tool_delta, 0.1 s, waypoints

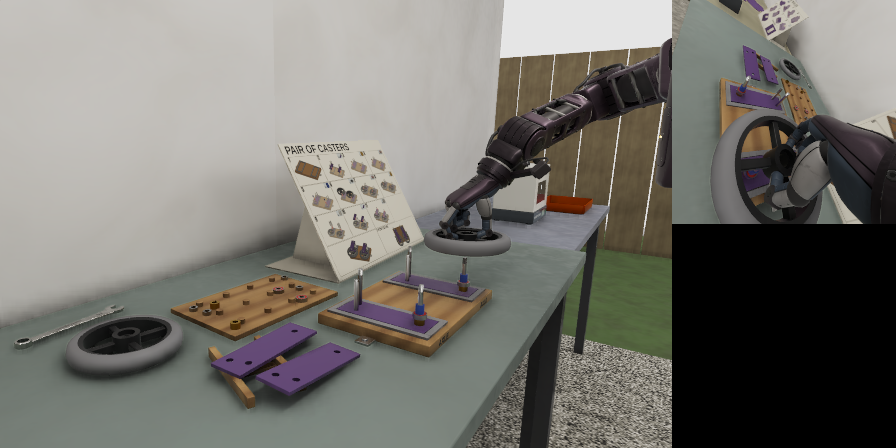R 228 196 789, 0 100 0, -98 0 -18, 19, tips 14 17 91, 15 59 92, 6 38 53, -9 35 47, -18 35 43. Base. Camera 307, 0 21 98, 100 -1 0

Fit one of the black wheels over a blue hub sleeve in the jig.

R505503501500500501486t500508497i501490496m500500500r500500500l501499501 B500500500
